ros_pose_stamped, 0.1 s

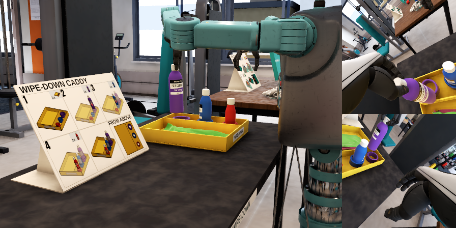R 468 -247 251, 0 0 -100, 87 50 0, 60, tips 15 9 125, 21 84 126, 4 84 125. L 602 91 270, 0 0 -100, -56 83 1, 18, tips 15 -31 124, 20 -61 124, 4 -67 125. Base. Camera -378 1281 384, 63 -75 -20, -76 -65 0
right_pose: {position: {x: 0.4681, y: -0.2472, z: 0.2514}, orientation: {x: 0.501, y: 0.865, z: 0.000, w: 0.001}}
right_gripper: {position: 0.0603}
right_thumb: {thumb_x: 0.0151, thumb_y: 0.0089, thumb_z: 0.1245}
right_index: {index_x: 0.0207, index_y: 0.0840, index_z: 0.1257}
right_middle: {middle_x: 0.0038, middle_y: 0.0844, middle_z: 0.1251}
left_pose: {position: {x: 0.6024, y: 0.0915, z: 0.2700}, orientation: {x: 0.295, y: -0.956, z: -0.003, w: 0.001}}
left_gripper: {position: 0.0185}
left_thumb: {thumb_x: 0.0154, thumb_y: -0.0306, thumb_z: 0.1240}
left_index: {index_x: 0.0196, index_y: -0.0615, index_z: 0.1243}
left_middle: {middle_x: 0.0039, middle_y: -0.0667, middle_z: 0.1247}
base: {forward: 0.0000, left: 0.0000, turn_left: 0.000}

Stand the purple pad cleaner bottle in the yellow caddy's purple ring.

right_pose: {position: {x: 0.4671, y: -0.2453, z: 0.2522}, orientation: {x: 0.501, y: 0.865, z: -0.001, w: 0.002}}
right_gripper: {position: 0.0606}
right_index: {index_x: 0.0204, index_y: 0.0840, index_z: 0.1256}
right_middle: {middle_x: 0.0039, middle_y: 0.0845, middle_z: 0.1251}
left_pose: {position: {x: 0.6015, y: 0.0935, z: 0.2717}, orientation: {x: 0.295, y: -0.956, z: -0.001, w: 0.001}}
left_gripper: {position: 0.0034}
left_thumb: {thumb_x: 0.0185, thumb_y: -0.0608, thumb_z: 0.1112}
left_index: {index_x: 0.0195, index_y: -0.0440, index_z: 0.1172}
left_middle: {middle_x: 0.0049, middle_y: -0.0542, middle_z: 0.1193}
base: {forward: 0.0082, left: -0.0188, turn_left: -0.018}
